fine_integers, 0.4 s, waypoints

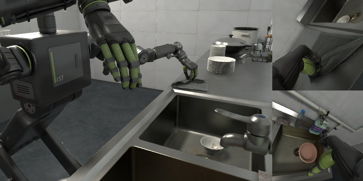R 460 -207 1109, 0 0 -100, 91 -42 0, 96, tips 15 -12 123, 21 106 124, 4 106 125, -13 107 122, -28 104 102. L 407 730 820, 11 10 -99, -93 35 -7, 0, tips 14 -36 125, 21 -51 126, 5 -51 126, -13 -47 122, -28 -49 109. Camera 702 -600 1248, -43 83 -35, 89 45 -1
45981,-20740,110880,-26506,-16854,-48,9600,1495,-1202,12307,2111,10564,12424,395,10632,12533,-1254,10667,12163,-2815,10435,10223,40686,73047,82008,-17100,24641,285,41,1448,-3552,12456,2143,-5094,12585,482,-5091,12593,-1251,-4673,12204,-2812,-4915,10914

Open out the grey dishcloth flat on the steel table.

45998,-20715,110881,-26506,-16849,-52,9600,1492,-1200,12307,2112,10562,12425,393,10631,12533,-1256,10666,12164,-2816,10434,10224,39288,73877,84106,-17104,24645,245,0,2106,-7894,9995,1801,-2383,11178,512,-3757,11838,-1248,-4707,12198,-2798,-4891,10912
